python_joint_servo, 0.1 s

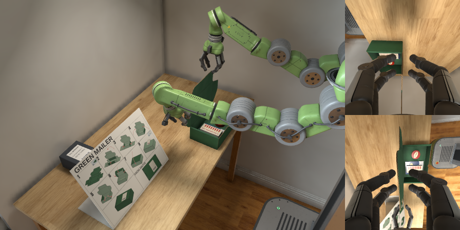R joints -13 51 53 16 108 161 -58, 649 -67 343, 4 0 -100, -100 1 -4, 26, tips 18 -21 147, 18 21 147, -18 21 147, -18 -21 147. L joints 12 45 37 20 160 136 -56, 663 197 200, -2 -50 -87, 100 -1 -1, 26, tips 19 21 147, 18 -21 147, -18 -21 147, -18 21 147. Torso joints 698. Base. Camera 143 1067 1042, 42 -65 -63, -84 -54 -1
right.servo_j([-0.231, 0.895, 0.925, 0.273, 1.881, 2.808, -1.008])
right.gripper.move(0.026)
right.move_thumb(0.018, -0.021, 0.147)
right.move_index(0.018, 0.021, 0.147)
right.move_middle(-0.018, 0.021, 0.147)
right.move_ring(-0.018, -0.021, 0.147)
left.servo_j([0.211, 0.780, 0.644, 0.348, 2.785, 2.371, -0.975])
left.gripper.move(0.026)
left.move_thumb(0.019, 0.021, 0.147)
left.move_index(0.018, -0.021, 0.147)
left.move_middle(-0.018, -0.021, 0.147)
left.move_ring(-0.018, 0.021, 0.147)
torso.move(0.698)
base.move(0.000, 0.000, 0.000)

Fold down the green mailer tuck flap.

right.servo_j([-0.229, 0.916, 0.866, 0.318, 1.901, 2.785, -0.988])
left.servo_j([0.211, 0.773, 0.654, 0.349, 2.782, 2.377, -0.979])
